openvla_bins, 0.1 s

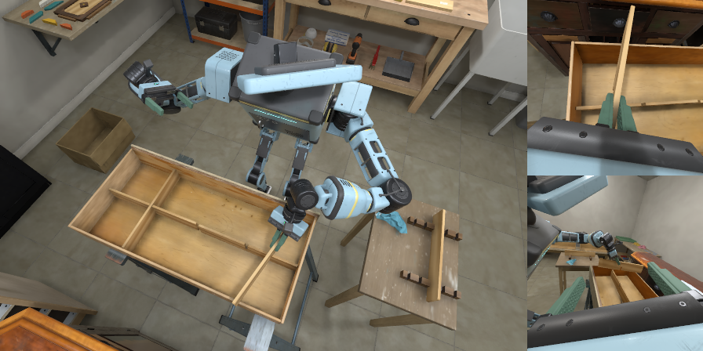R -291 -225 890, 73 62 -27, -58 36 -73, 110. L 39 227 871, -38 83 41, -80 -52 29, 9. Base. Camera 1093, 2 -51 -86

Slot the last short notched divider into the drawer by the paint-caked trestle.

128 128 128 128 128 128 255 113 118 133 128 128 128 0 128 128 128
